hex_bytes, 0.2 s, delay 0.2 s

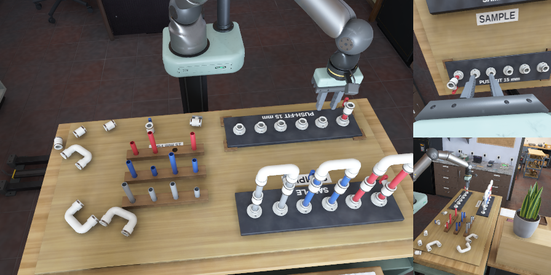R 318 646 594, 0 100 0, -100 0 -6, 30. Base. Camera 803, -3 80 60, 100 4 0

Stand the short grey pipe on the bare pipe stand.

8E9A52825800800800B9D800800800
